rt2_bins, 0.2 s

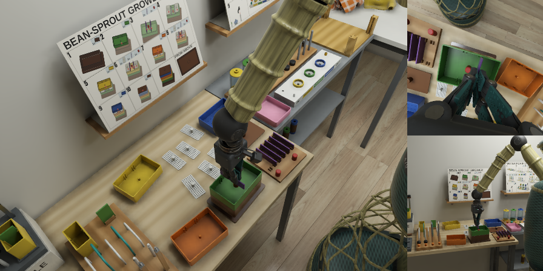R 636 52 953, -1 0 -100, 43 90 0, 3. Base. Camera 518 550 1767, 23 -59 -77, -96 -26 -8

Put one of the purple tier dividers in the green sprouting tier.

0 129 130 123 128 128 128 254 128 128 128
